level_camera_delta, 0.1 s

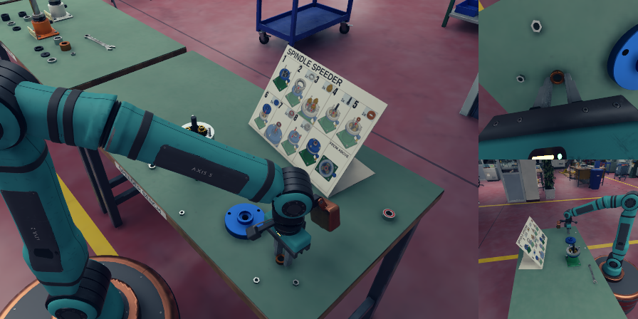R 102 775 522, 0 100 0, -58 0 81, 25. Camera 789, 0 66 75, 100 1 0

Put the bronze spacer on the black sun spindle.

R500494500500500500496
